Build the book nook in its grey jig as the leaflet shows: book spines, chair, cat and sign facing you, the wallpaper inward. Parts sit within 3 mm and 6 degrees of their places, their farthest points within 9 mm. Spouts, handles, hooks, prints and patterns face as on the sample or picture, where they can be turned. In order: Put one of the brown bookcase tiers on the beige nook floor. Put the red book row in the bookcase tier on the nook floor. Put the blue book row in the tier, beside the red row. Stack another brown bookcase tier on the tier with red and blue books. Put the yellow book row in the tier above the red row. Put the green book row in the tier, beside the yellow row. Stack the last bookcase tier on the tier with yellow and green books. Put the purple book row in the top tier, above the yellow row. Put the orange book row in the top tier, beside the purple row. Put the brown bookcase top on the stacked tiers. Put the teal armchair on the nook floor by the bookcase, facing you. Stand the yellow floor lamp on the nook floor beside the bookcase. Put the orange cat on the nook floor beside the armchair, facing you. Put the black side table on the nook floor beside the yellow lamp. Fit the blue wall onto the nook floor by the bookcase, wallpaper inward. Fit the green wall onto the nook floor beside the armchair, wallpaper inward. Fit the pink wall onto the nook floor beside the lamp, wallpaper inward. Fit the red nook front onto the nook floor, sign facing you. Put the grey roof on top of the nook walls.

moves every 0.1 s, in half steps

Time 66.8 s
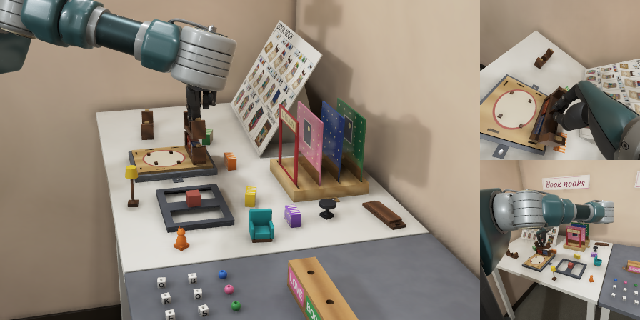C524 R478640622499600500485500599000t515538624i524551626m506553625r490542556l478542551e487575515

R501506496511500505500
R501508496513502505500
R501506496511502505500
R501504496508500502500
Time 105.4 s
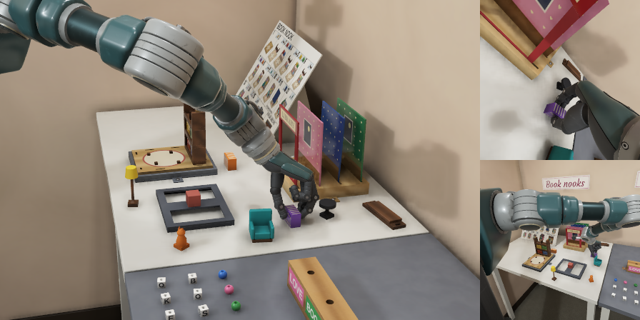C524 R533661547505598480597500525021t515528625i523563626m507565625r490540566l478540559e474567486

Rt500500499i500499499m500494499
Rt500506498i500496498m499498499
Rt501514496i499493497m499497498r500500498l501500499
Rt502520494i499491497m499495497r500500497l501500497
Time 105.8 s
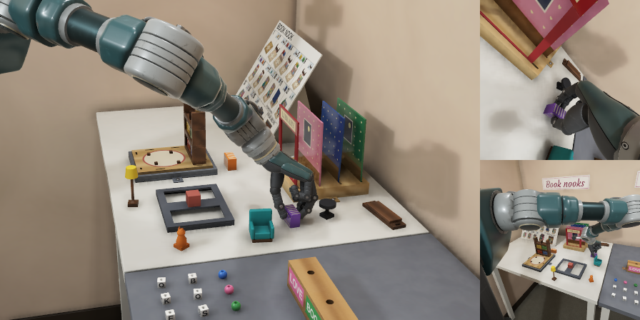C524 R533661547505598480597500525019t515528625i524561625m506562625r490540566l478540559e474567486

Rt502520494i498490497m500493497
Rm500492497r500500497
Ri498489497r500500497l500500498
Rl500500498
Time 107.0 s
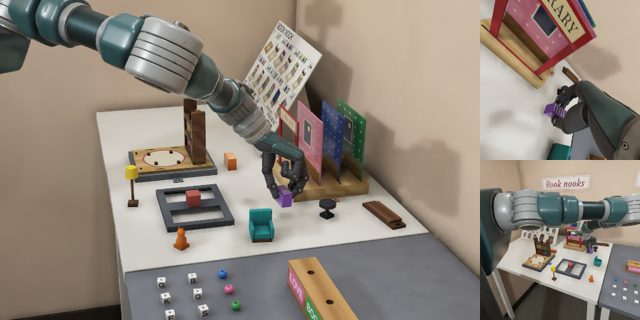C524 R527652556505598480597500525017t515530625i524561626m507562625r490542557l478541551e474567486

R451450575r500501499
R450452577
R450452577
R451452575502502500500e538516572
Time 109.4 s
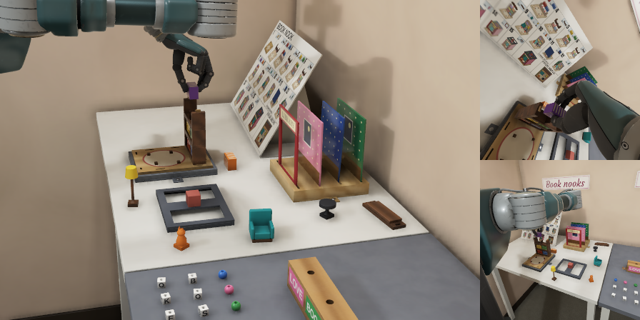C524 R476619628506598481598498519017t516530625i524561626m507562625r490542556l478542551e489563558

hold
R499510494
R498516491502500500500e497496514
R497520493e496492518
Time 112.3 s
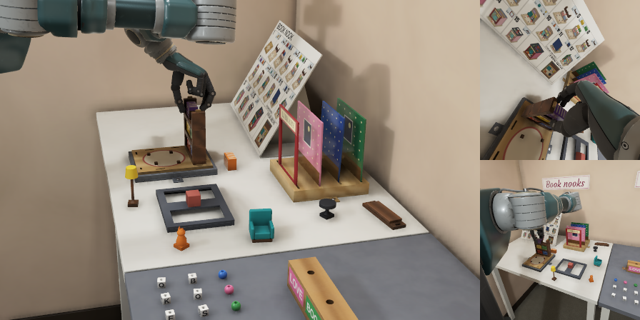C524 R476632628506598481598498519035t515522625i524572625m507571625r490540562l478540556e489566559

Rr500500502
R501498496r500500502l500500502
R501482496r500500502
R501466496r500500502l500500502
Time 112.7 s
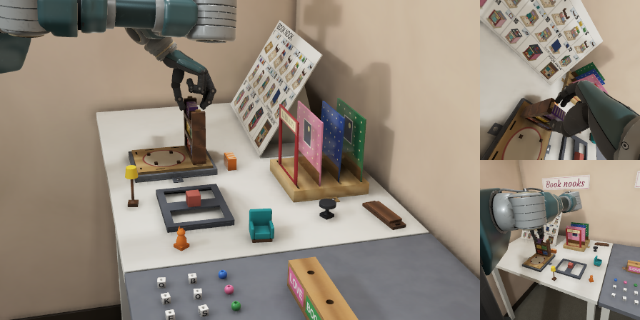C524 R476631628506598481598498519035t515522625i524572625m506572625r490540564l478540558e489565559

R508462492r500500502
R519468486502500500500
R538478476506498501500e509480469
R556492467514498503500
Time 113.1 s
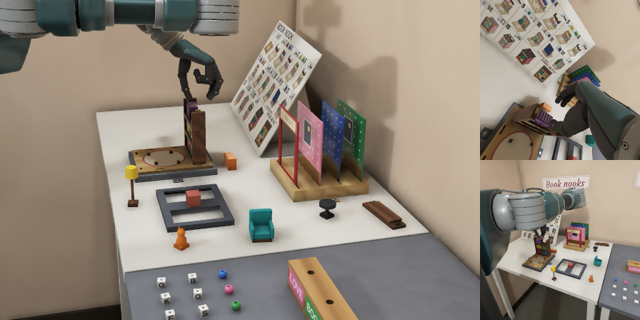C524 R480624626505598483598498519035t515522625i524572625m506572625r490540566l478540559e491561553

R569516464521496505500
R574544463525496508500
R565572465527494508500
R552588470529494508500e493536437
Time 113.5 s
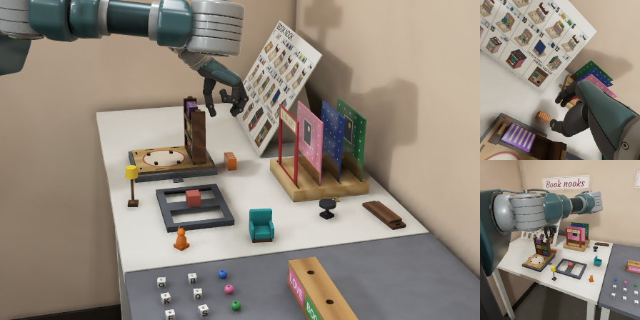C524 R495631619501600501598499522035t515522625i524572625m506572625r490540566l478540559e492565531

R532594474529494508500
R517588477527496508500
R505570485520498504500
R500544492512498503500
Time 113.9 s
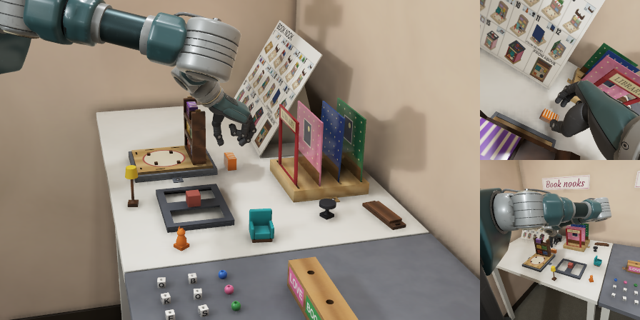C524 R500649616495598518597500525035t515522625i524572625m506572625r490540566l478540559e489572520

R498522498
hold
hold
R499502496
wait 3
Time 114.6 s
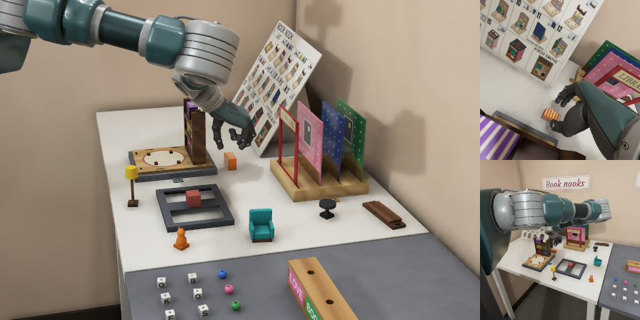C524 R500652616495598520597500526035t515522625i524572625m506572625r490540566l478540559e489573520

R498514498500502500500
R496526499
R496534499
R498534500e501518533
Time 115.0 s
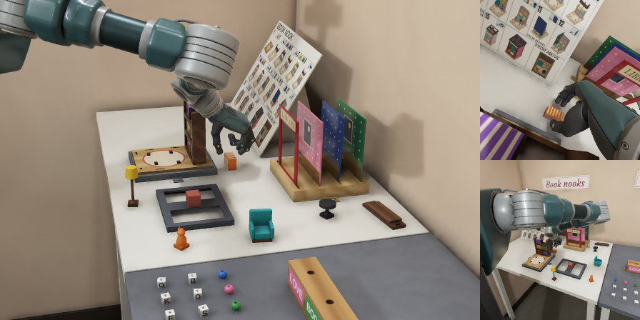C524 R499655616495598520597500525035t515522625i524572625m506572625r490540566l478540559e488576521

R498530498e501514531
R501524496e502510527
R498524498t500506499i500496500m500495500
R500508500
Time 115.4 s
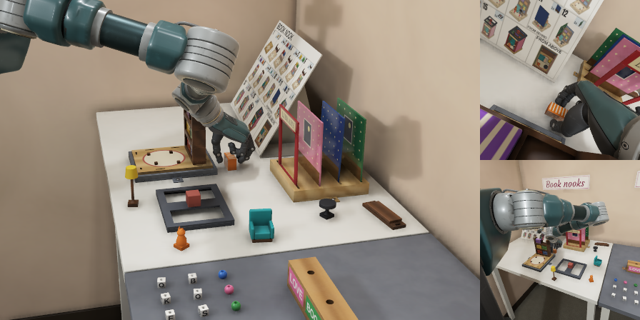C524 R500661616494598520597501525033t515523625i524571625m506571625r490540566l478540559e488577523

Rt500506500i500496500m500495500
Ri500496500m500495500
Rt500503500i500496500m500495500
Rt500504500i500496500m500495500
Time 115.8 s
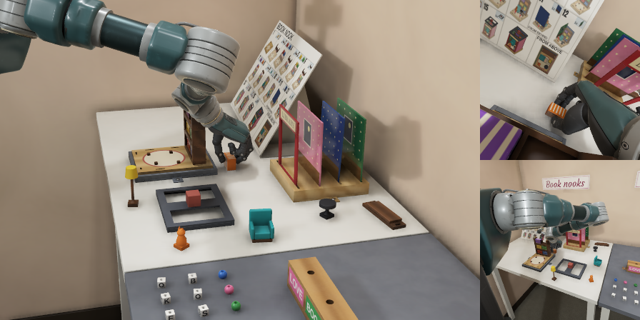C524 R499661617494598521597500525022t515528625i524566625m506565625r490540566l478540559e488577523

Rt500505500i500496500m500495500
Rt500499500i500496500m500500499
Rt500505499i499499500m500497499
Rt501512496i499497498m500495497r500501498l501500498
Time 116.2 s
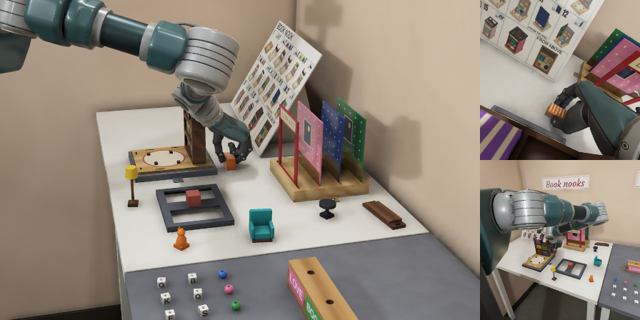C524 R499661617494598520597500525020t515528625i524563626m506563626r490540566l478540559e488577523

Rt502519494i499494498m500492497r500500497
Rm500492496l501501497
Ri499492498m499491497r500500497
Rt501516495r500500497l500500498
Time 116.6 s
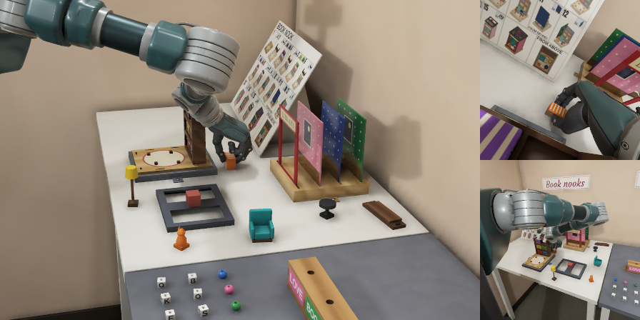C524 R499661617494598520597500525017t515531624i524564625m506562625r490540563l479540556e488577523

Rr500500497l500500498
Rm500491496r500500497l500500498
hold
R498492498r500501497l500501498
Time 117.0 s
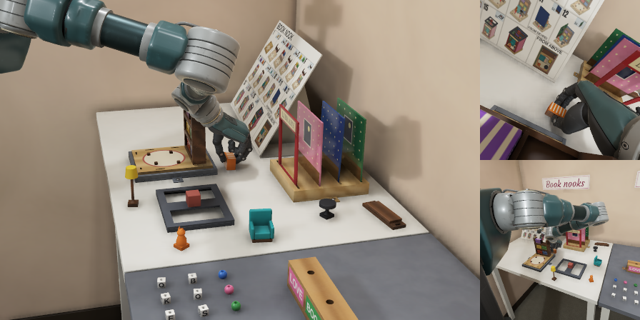C524 R499661617494598520597500525017t515531624i524563625m506562625r490540559l479540554e488577523

R498474500
R497452505
R491430514500498500500r499501499l500501498
R485414521500498498500e511468525
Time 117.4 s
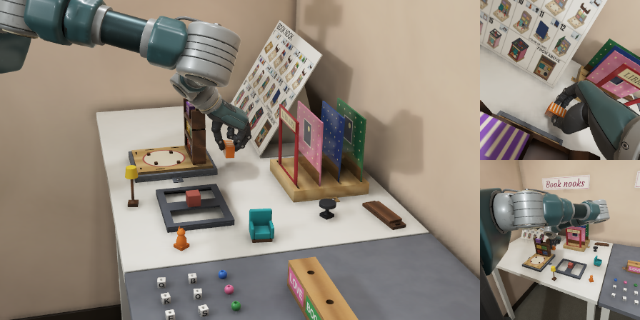C524 R498651619494598521597500526017t515531624i524563625m506562625r490541557l478542552e489574522

R481406522500498498500e512462531
R470404516500496498500r500502499
R458404507500496498500
R448414493500496498500
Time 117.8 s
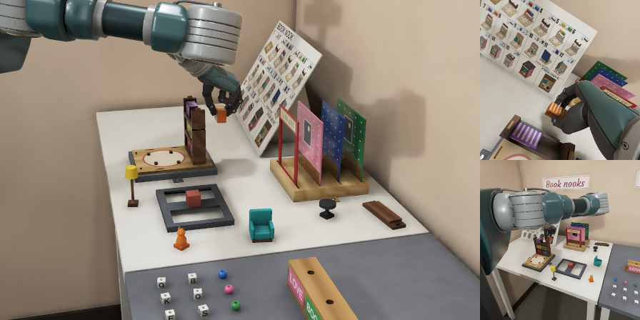C524 R492630623496598521596498528017t515531624i524563625m506562625r490543556l478542551e490566523

R442430477500496498500
R446450468e502480509
R456472466500498498500e503482507
R471492473e502496511
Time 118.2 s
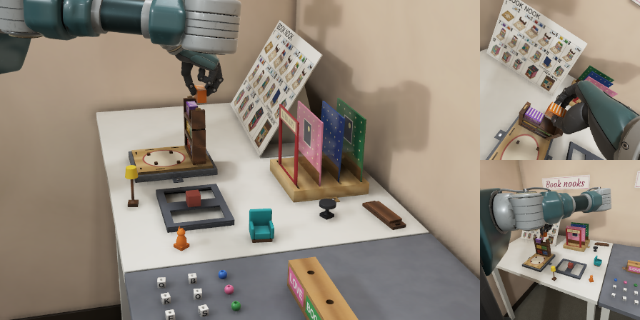C524 R480618617497598521595496530017t515531624i524563625m506562625r490543556l478542551e490561520

R485508484
R494512490
hold
R499504496
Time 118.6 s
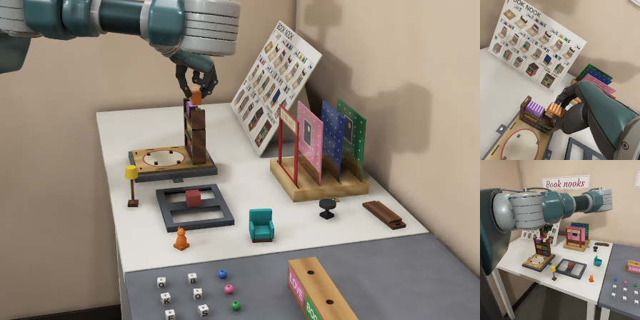C524 R478619615497598521595496530017t515531624i524563625m506562625r490543556l478542551e490562519

hold
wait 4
R502510498498498500500
R504518501
R502520500t500516495
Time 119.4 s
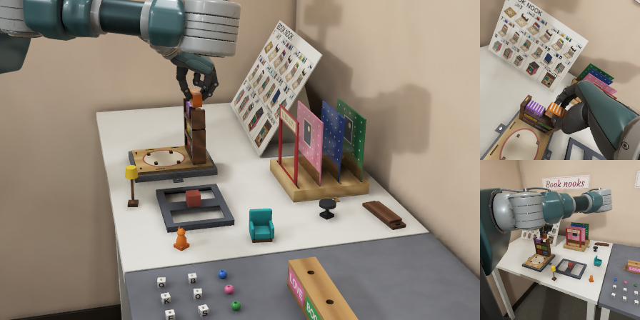C524 R479620616497598520595496531017t515531624i524563625m506562625r490543556l478542551e490562520

R500518498
R499516494
R500516492
R502516492
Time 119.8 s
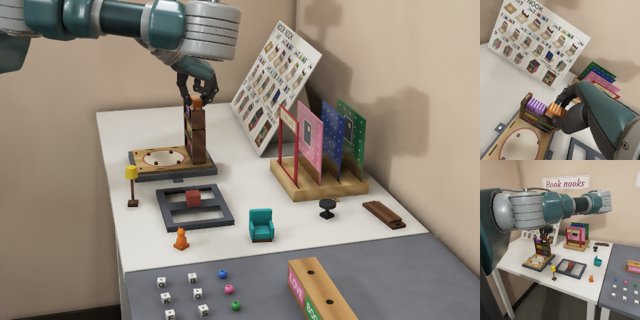C524 R479624616497598520595496531017t515531624i524563625m506562625r490543556l478542551e490564520

R501518494
R501524496
R501528496
R499524496
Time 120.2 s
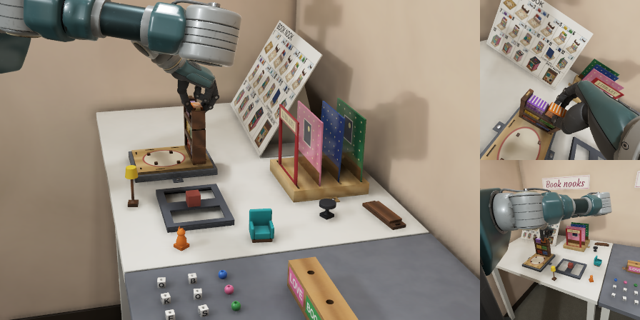C524 R479628616497598520595496531017t515531624i524563625m506562625r490543556l478542551e490566520

R499518496
R499514496
R499512496
hold
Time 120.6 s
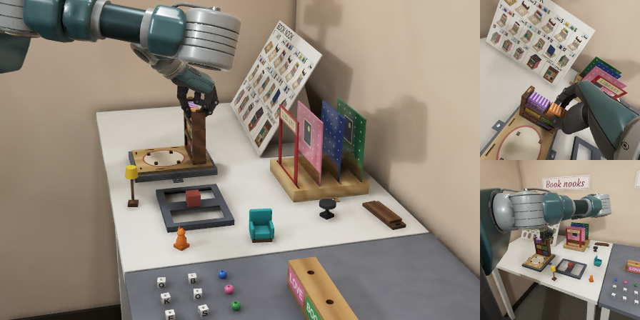C524 R479631615497598520595496531017t515531624i524563625m506562625r490543556l478542551e490568520

R500504498
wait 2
R501502496t500512497i499494498m500494498
Rt500504499i500498499m500498499
R499502496t500499500i500501500m500501500
Rt500499500i500501500m500501500
Rt500498500i500502500m500502500
Rt500498500i500502500m500502500
Rt500494500i500506500m500506500r500499501l500499501
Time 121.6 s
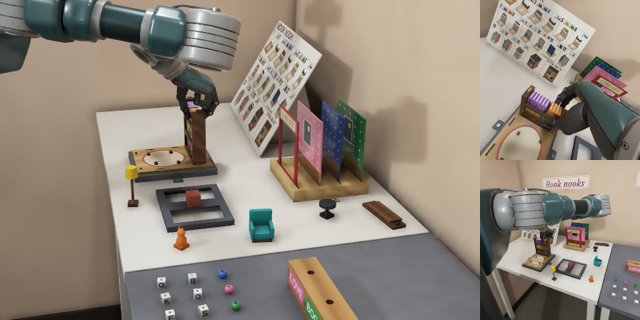C524 R479632615497598520595496531023t515528624i524566625m506565625r490543556l478542551e490568520

Rm500507500r500500503l501497503
Rm500505500r500499505l500499504
Rr500497505l501498504
Rr500498505l501499505
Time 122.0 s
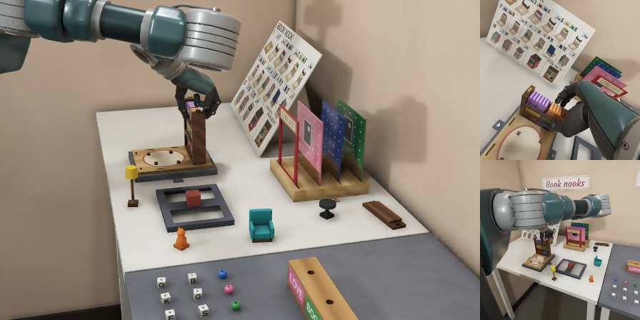C524 R479632615497598520595496531033t515523624i524571625m506571625r490542560l478540554e490568520

R501498496r500499504
R501484496r500501503l500500503e504490519
R501468496r500500502e504484519
R506462489l500500502e503482507
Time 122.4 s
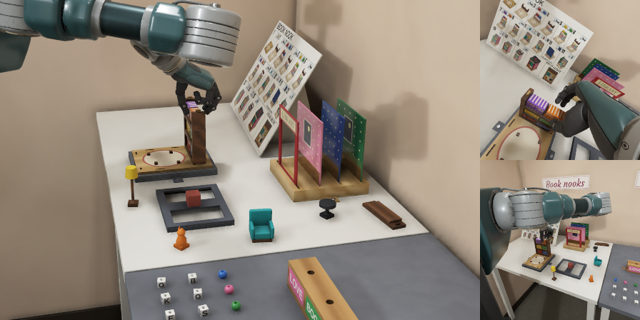C524 R479628615497598520595496531034t515523624i524571625m506571625r490541565l479539559e490566520

R514460481r500499501e499482494
R532456464e495472468
R550454450t500497500i500503500m500503500
R565460438t500493500i500508500m500507500
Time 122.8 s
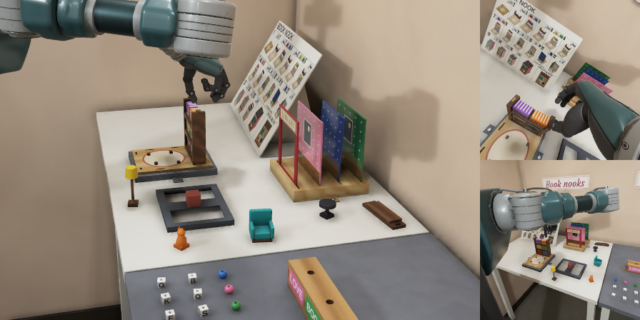C524 R486618609497598520595496531035t515522624i524571625m506572625r490540566l479539560e487560509

R574470434i500507500
R580482434
R582490432
R584498433
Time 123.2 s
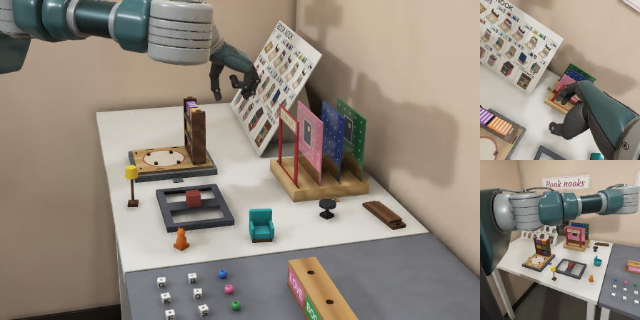C524 R502613595497598520595497531047t515516624i524578625m506578625r490540566l479539560e478558491

R584504434
R584508434
R584510434
R584514434498500500500
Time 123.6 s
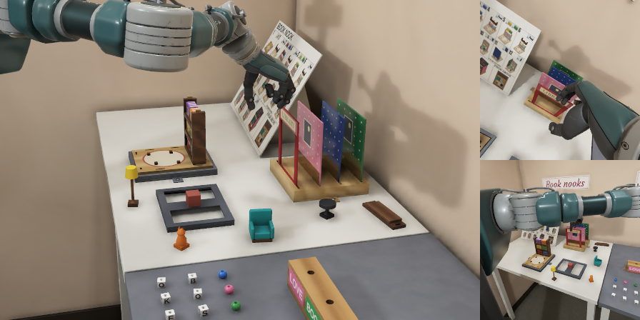C524 R518614583497598520595497531048t515516624i524578625m506578625r490540566l479539560e471558482

R584516436494500499500
R583520438493498496500
R585526441493498496500
R581540448492498498500e528502531
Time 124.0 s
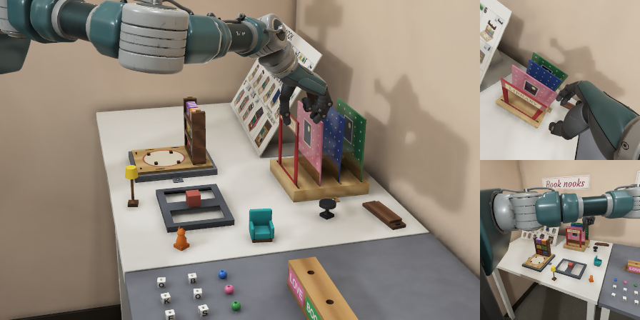C524 R537618570498599516595497532048t515516624i524578625m506578625r490540566l479539560e471558481

R577554456492498498500e536502541
R576562461492498498500
R575564465493498496500
R575566465493498496500
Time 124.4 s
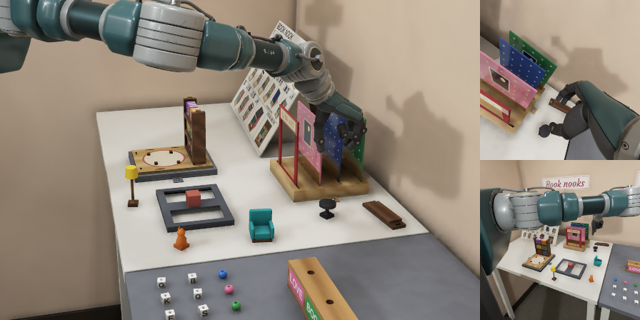C524 R556631560498600509594499534048t515516624i524578625m506578625r490540566l479539560e476560488

R575568465492498498500
R575568467492498498500
R572566469493496496500
R568560470493498496500
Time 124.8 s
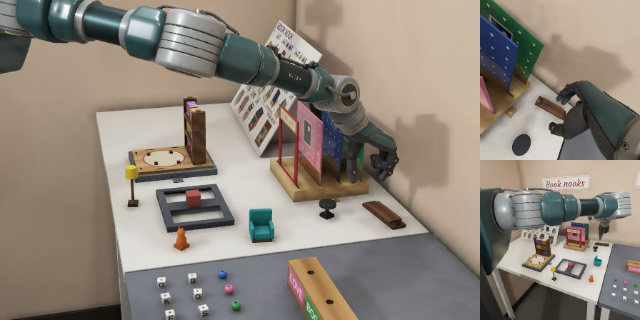C524 R573645553499600504593500537048t515516624i524578625m506578625r490540566l479539560e483566501

R559554474492498498500
R539544482
R519532490498500498500
R506516493
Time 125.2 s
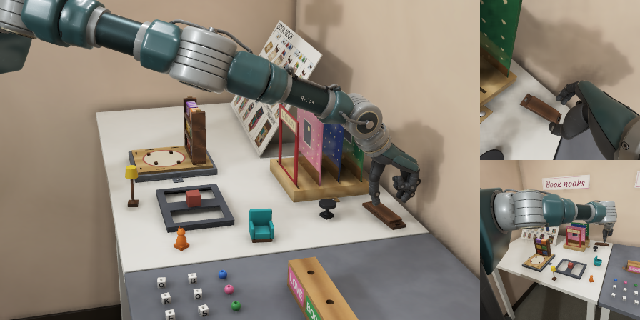C524 R583654549500600500593500537048t515516624i524578625m506578625r490540566l479539560e487575514

R499506496
hold
hold
hold
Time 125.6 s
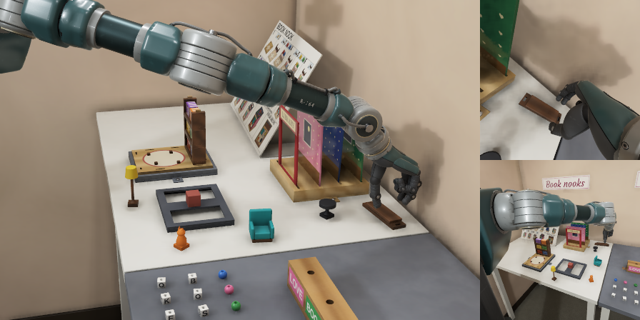C524 R583655549500600500593500537048t515516624i524578625m506578625r490540566l479539560e487576514

R498512502
R497524505500498500500
R494534507
R495536503
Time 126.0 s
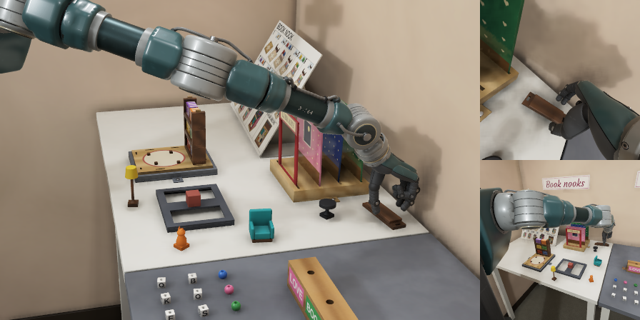C524 R583660551500600500592500538048t515516624i524578625m506578625r490540566l479539560e487579518

R496530501
R494522499
R493512496500500500500
hold
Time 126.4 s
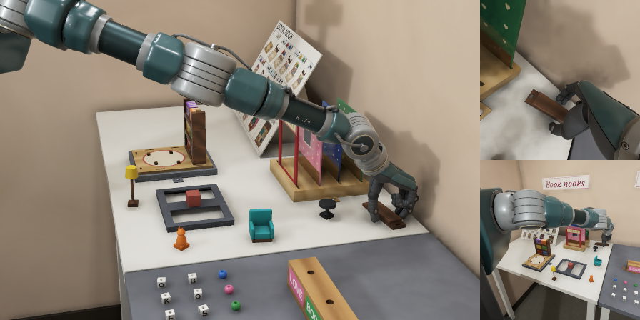C524 R583664551500600500592500538048t515516624i524578625m506578625r490540566l479539560e486583522

hold
Rt500504500i500497500m500497500
Rt500506500i500495500m500495500
Rm500495500
Rt500505500i500495500m500495500
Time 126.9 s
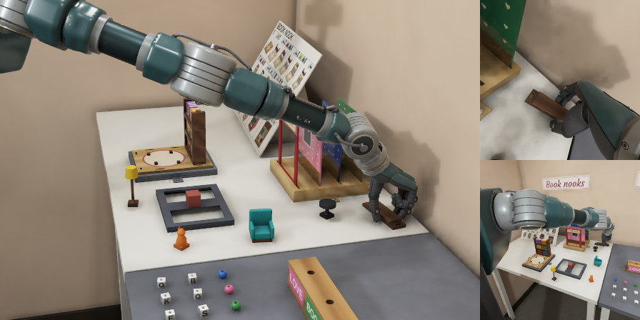C524 R583664551500600500592500538039t515520624i524574625m506574625r490540566l479539560e486583522

Rt500504500i500495500m500495500
Rt500504500m500495500
Rt500504500i500496500m500495500
Rt500504500i500496500m500495500
Rt500499500i500495500m500500499
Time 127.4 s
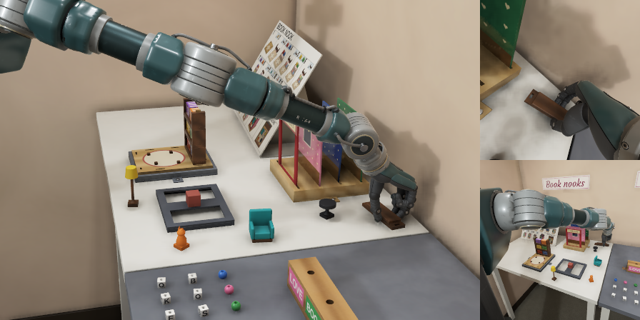C524 R583664551500600500592500538030t515524625i524569625m506568626r490540566l479539560e486583522

Rt501505499i500499500m500498499l500500499
Rt501512497i499497499m500495498r500501498l500500498
Rt502519495i499495498m499492497r500500497l501500497
Rt502518495i499493498m499491497r500500497
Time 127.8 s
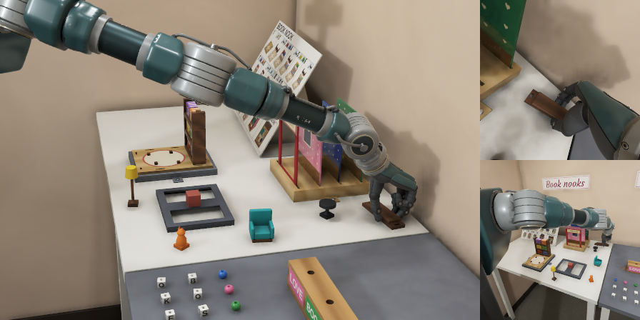C524 R583664551500600500592500538028t515525624i524568625m506568625r490540564l479539558e486583522

Ri499492498r500500497l501501497
Rt501517496r500500497
Rr500500497l501500498
Rr500500497l500500498
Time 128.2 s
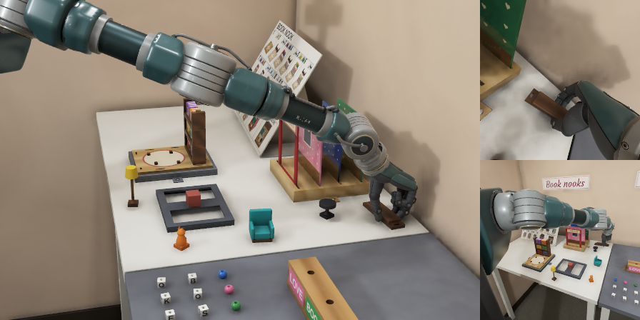C524 R583664551500600500592500538027t515526624i523568625m506567625r490540561l479540555e486583522

hold
Rr500501497l500500498
R494500499
Rl500501498
hold
R492500498t500517495m500491497r499501499
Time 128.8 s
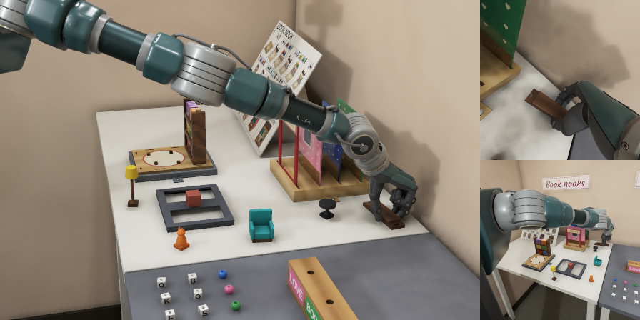C524 R583664551500600500592500538027t515526624i523568625m506568625r490541557l479540552e486583522

hold
Rr500501499l500501499
R494492499
R488478499
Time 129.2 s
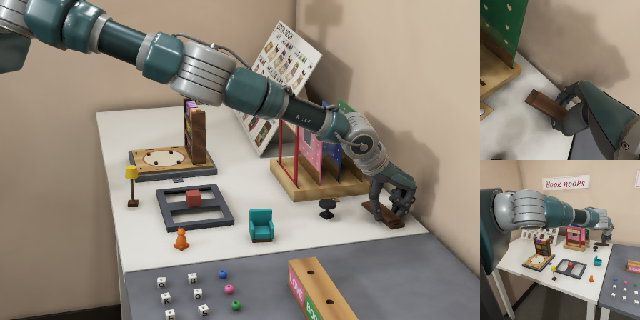C524 R583664551500600500592500538027t514526624i523568625m506568625r490542556l478541551e486582521

R474466498e505456466
R453466498e502440451
R436468502e494442445
R417464506502502502500
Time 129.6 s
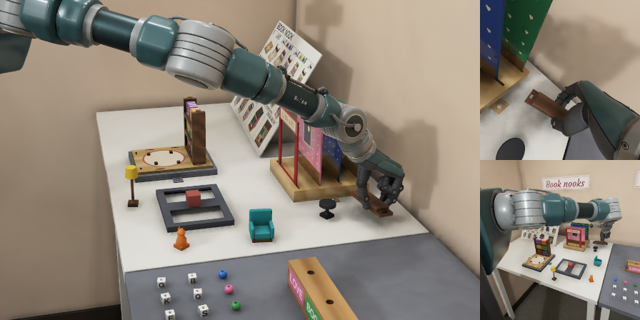C524 R574657552500600499592500538027t514526624i523568625m506568625r490542556l478542551e485570507

R402458507502504502500
R396456508502506502500
R395456510502506500500
R397458512500506502500
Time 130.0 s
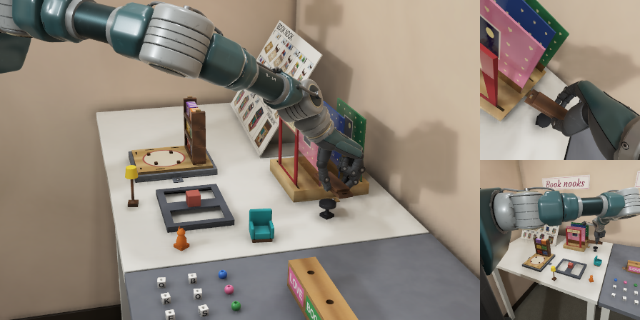C524 R553647554501600500594499535027t514526624i523568625m506568625r490542556l478542551e477561489

R398458517500506502500
R401460523500506502500
R403460530
R409462543500504502500
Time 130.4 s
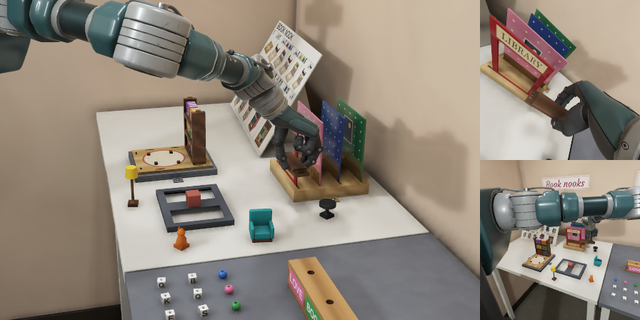C524 R531637559501600500595499531027t514526624i523568625m506568625r490542556l478542551e469559480

R414462555500506502500
R422464567
R427464572
R430466575e553500567
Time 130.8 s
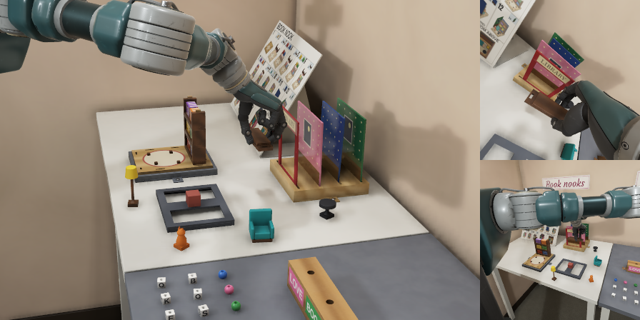C524 R516630571501600500596500528027t514526624i523568625m506568625r490542556l478542551e473559484

R433470580e559496585
R435474582e561496597
R435478584e558500607
R435482584e554500616
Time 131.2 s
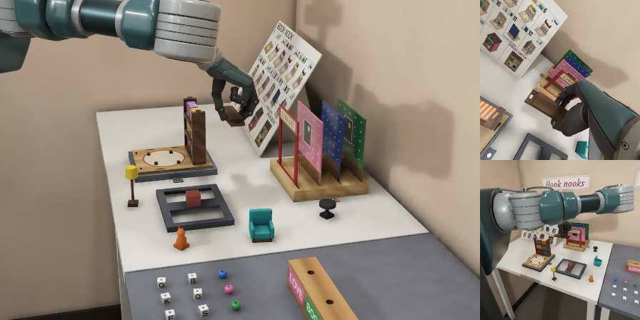C524 R499622592500600500596500528027t514526624i523568625m506568625r490542556l478542551e483559500

R435488584e547502629
R434490586e540500636
R435492584e529500639
R441496575
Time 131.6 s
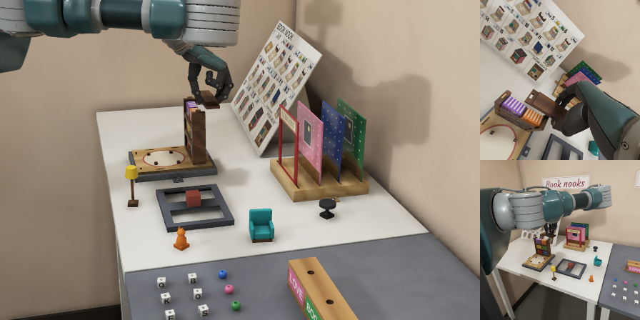C524 R485620611500600500596500528027t514526624i523568625m506568625r490542556l478542551e491558524

R452500561
R469508538
R484514519
R493512505
